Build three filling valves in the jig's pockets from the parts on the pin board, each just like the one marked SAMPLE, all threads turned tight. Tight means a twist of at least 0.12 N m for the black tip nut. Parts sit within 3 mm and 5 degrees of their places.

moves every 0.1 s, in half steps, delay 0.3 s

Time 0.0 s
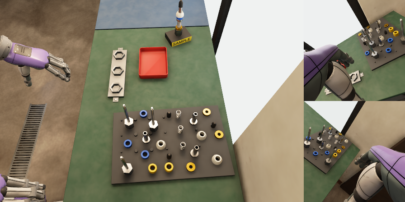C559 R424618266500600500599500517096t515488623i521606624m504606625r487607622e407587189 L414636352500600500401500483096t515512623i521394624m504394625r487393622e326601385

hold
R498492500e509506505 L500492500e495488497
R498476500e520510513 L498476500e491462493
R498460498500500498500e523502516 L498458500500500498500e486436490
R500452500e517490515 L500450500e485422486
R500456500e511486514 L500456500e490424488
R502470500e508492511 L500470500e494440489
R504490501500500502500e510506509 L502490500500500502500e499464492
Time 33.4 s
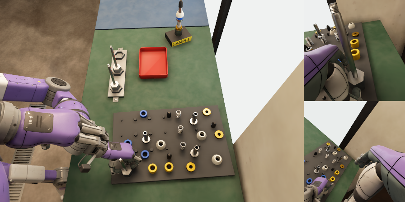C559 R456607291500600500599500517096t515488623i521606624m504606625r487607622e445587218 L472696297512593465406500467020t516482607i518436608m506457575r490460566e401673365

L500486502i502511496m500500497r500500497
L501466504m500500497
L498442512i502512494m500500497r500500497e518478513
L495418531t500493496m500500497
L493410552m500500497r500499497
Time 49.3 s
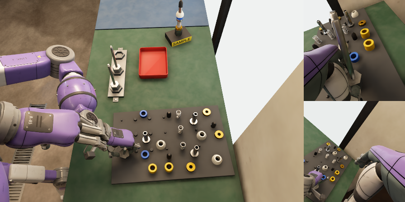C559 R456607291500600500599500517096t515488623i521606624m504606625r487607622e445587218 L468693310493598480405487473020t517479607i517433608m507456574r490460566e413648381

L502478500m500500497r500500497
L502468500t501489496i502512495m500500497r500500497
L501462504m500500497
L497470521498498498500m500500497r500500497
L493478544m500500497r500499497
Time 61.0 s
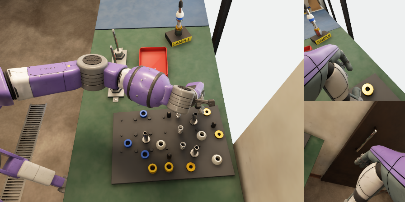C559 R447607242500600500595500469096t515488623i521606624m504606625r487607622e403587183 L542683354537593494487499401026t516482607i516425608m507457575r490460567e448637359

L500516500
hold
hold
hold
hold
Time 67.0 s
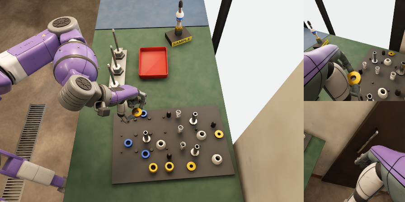C559 R448607244500600500596500472096t515488623i521606624m504606625r487607622e406587184 L483655332530593478440500420016t517476607i517433608m507456567r490459560e424625391

B500502574
Li500503500r500500501 B500502575
B501502573
B501501565
B500501554
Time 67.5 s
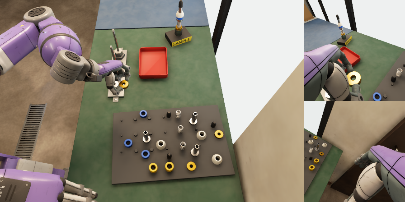C559 R455607268500600500600500494096t515488623i521606624m504606625r487607622e427587199 L469655361534593485460500409016t517476607i517433608m507456567r490459560e399625405

B500501542
B500501528
B500500513
hold
hold
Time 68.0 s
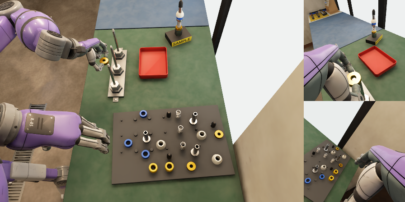C559 R457607292500600500599500516096t515488623i521606624m504606625r487607622e445587219 L450655386536593493481500402016t517476607i517433609m507456568r490459560e372625413

hold
hold
L508500497
L515500493
L523504490
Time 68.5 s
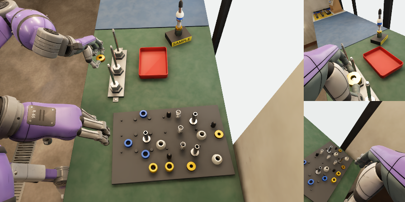C559 R456607294500600500598500518096t515488623i521606624m504606625r487607622e446587221 L448655388536593494483500401016t517476607i517433609m507456568r490459560e369625414

L524506488
L523508490
L515510493
L508516497
L502520498
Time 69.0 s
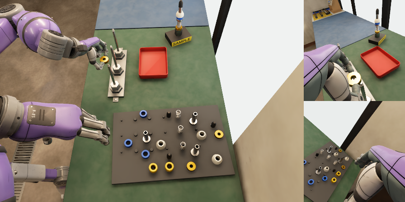C559 R456607294500600500598500518096t515488623i521606624m504606625r487607622e446587221 L452656386536593494483500401016t517476607i517433609m507456568r490459560e375628412

L500522500
L500524500
L500530500
L500540500
L500554500
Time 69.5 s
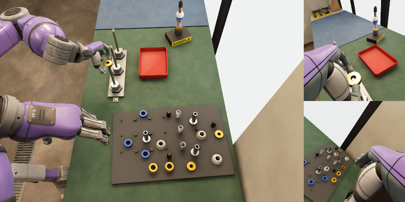C559 R456607294500600500598500518096t515488623i521606624m504606625r487607622e446587221 L454660385536593494483500401016t517476607i517433609m507456568r490459560e376631411

L500566500
L500572500
L500574500
L500570500e495516497
L500562500
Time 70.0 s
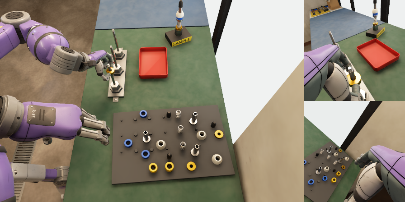C559 R456607294500600500598500518096t515488623i521606624m504606625r487607622e446587221 L454672385536593494483500401016t517476607i517433609m507456568r490459560e374635411

L500544500
L498532500
L500514500
L500506500
hold
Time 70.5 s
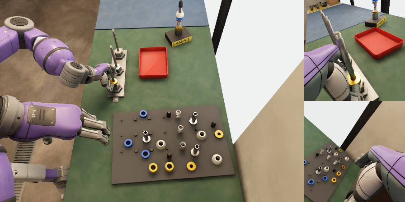C559 R456607294500600500598500518096t515488623i521606624m504606625r487607622e446587221 L454690385537593494483500401016t517476607i517433609m507456568r490459561e373640410

hold
Lt499500500i501502499
Lt499500500i500500501
L500500500500498500500t500501500i500499500
L500496500t500502500i499498500
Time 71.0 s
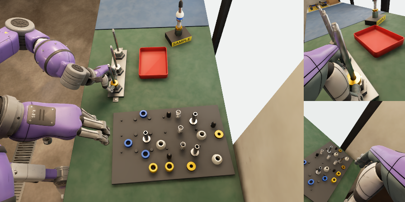C559 R456607294500600500598500518096t515488623i521606624m504606625r487607622e446587221 L454691385537593494483500401016t517476607i517433608m507456568r490459560e373640409

L500480500500500500500t500503500i500497500
L500458500500502500500t500503500i500497500
L500432500t499505500i499493499m500500502r500501502
L500412500t499503500m500501504r500501504
L500402500m500501505r500501504
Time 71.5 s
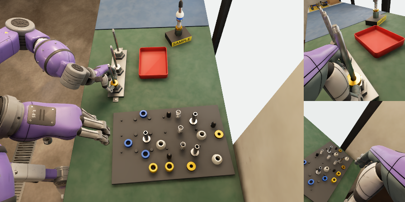C559 R456607294500600500598500518096t515488623i521606624m504606625r487607622e446587221 L454689385536593494484500401020t517478607i517431609m507456568r490459560e373640410

L500410500i500499500r500500503e511468506
L500428500m500500503
L500450500r500500501
L500476500
hold
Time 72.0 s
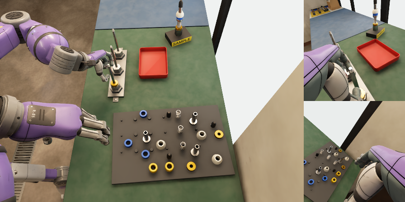C559 R456607294500600500598500518096t515488623i521606624m504606625r487607622e446587221 L454668385537593494483500401027t516482607i516424608m507457573r490460565e375633411

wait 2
Lt500500501i500499502
Lt501504508i499493510
Lt503514515i498482516
Lt499524515i499477513
Lt499525508i500483506
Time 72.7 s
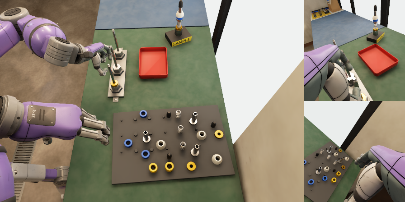C559 R456607294500600500598500518096t515488623i521606624m504606625r487607622e446587221 L454661385536593494483500401027t516482608i516423609m507457574r490460566e376631412

Lt498515502i501489500
Lt499507499
hold
hold
L511490494t499493501i500505501
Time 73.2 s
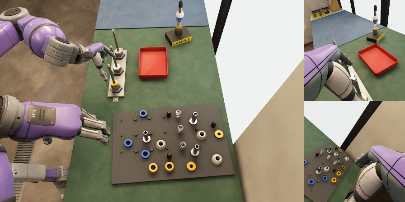C559 R456607294500600500598500518096t515488623i521606624m504606625r487607622e446587221 L454661385536593494483500401070t516511624i515396624m507457574r490460566e376631412

L522480486t499489501i500511501
L537482478t500488501i500512501
L548494472t500488500
L552502469t500488500i500508499
L554504469502500502500t500488500i500509500
L552508469t500488500i500510500
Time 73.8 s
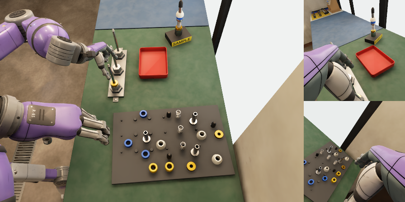C559 R456607294500600500598500518096t515488623i521606624m504606625r487607622e446587221 L458658383536593494483500401054t515501624i515408626m507457574r490460566e382632409

L552510469t500489500i500511500
L552514469t500491500i500511500e546506470
L552514469t500502500i500502500
L550516469502500500500t501494499i501509499m500500499r500500499
L550518469t500499500i500504500m499500500r500500501
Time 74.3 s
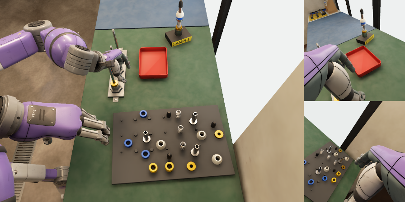C559 R456607294500600500598500518096t515488623i521606624m504606625r487607622e446587221 L472660375535593495483501401030t515484625i515421626m507457574r490460566e397637401

L550520471t500496500
L550522471t500496499i500504499r500500501
L548522472t501485497i502515496m500500498r500500497
L546524472502500500500t499499500i499499500m501500500r500500499
L546528470t499503501m500500501
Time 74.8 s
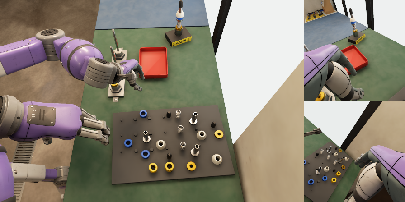C559 R456607294500600500598500518096t515488623i521606624m504606625r487607622e446587221 L485664367535594495483501401020t515479624i516430626m506457574r490460566e409639392

L546530472r500500502
L544534472r500500501e528502463
L544534474
L544532474500500500500
L542528475
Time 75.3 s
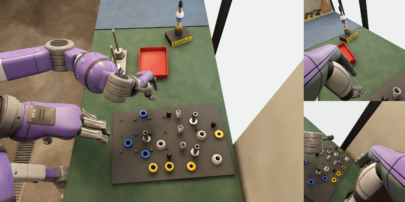C559 R456607294500600500598500518096t515488623i521606624m504606625r487607622e446587221 L497671359535594496483502401017t515475624i515431625m506457574r490460566e417641381

L537524478
L529520481502500500500
L520512488
L511506494
hold
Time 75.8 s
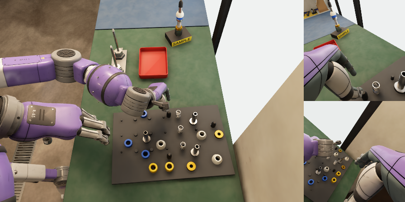C559 R456607294500600500598500518096t515488623i521606624m504606625r487607622e446587221 L509679353534594496483502401018t515476624i515431626m506457575r490460566e424642370

hold
L500500500
hold
L504502499
L515510495
L529520493
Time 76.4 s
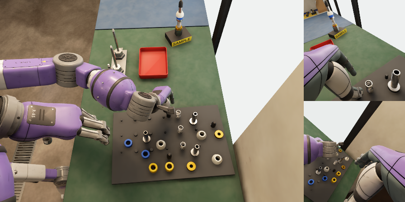C559 R456607294500600500598500518096t515488623i521606624m504606625r487607622e446587221 L511681351534594497483503401018t515476624i515431626m506457575r490460566e426642366

L531530493
L524534496
L512534498
L504528499
L500516500
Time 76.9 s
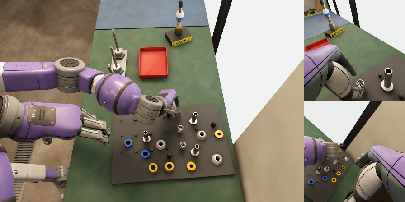C559 R456607294500600500598500518096t515488623i521606624m504606625r487607622e446587221 L517686350534594497483503401018t515476624i515431626m506457575r490460566e428642361

hold
hold
Lt500497500i500503500
Lt500494500i500506500
hold
Lt500495500i500506500
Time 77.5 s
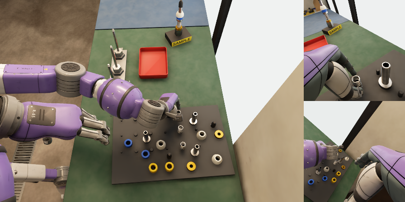C559 R456607294500600500598500518096t515488623i521606624m504606625r487607622e446587221 L518690350534594497483503401018t515476624i515431626m506457575r490460566e428643358

Lt500496500i500506500
Lt500496500i501506500
Lt501500500i500502500
Lt501496499i501505498m500500499r500500499
Lt501492498i501508497m500500497r500500497
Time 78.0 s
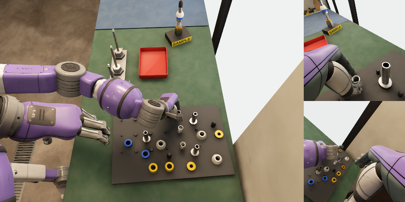C559 R456607294500600500598500518096t515488623i521606624m504606625r487607622e446587221 L518690350534594497483503401007t515469625i515438626m506457574r490460566e428643358

L500498498
L500492498t500491497i501507498m500500497r500500497
L500476500m500500497r500500497
L500462500t500492498m500500497
L498456500i501508498m500500497r500500497e504476511
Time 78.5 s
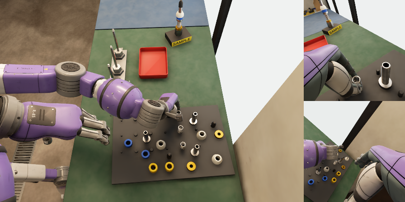C559 R456607294500600500598500518096t515488623i521606624m504606625r487607622e446587221 L518690350534594497483503401006t515469625i516440625m506457572r490460563e428643358

L494456503
L482456511m500500497r500499498
L463460520
L441454532m500500497r500499499
L423450539
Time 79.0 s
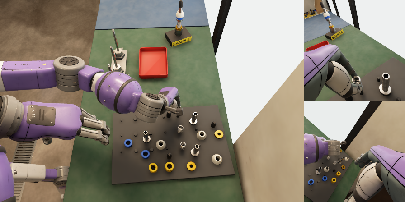C559 R456607294500600500598500518096t515488623i521606624m504606625r487607622e446587221 L517680350535594497483503401006t515469624i516440626m506456568r490460559e429639360

L418450542m500499498r500499499e455494583
L414450545e453490579
L414452545e449488571
L414452545e446488566
L412452545e444478566
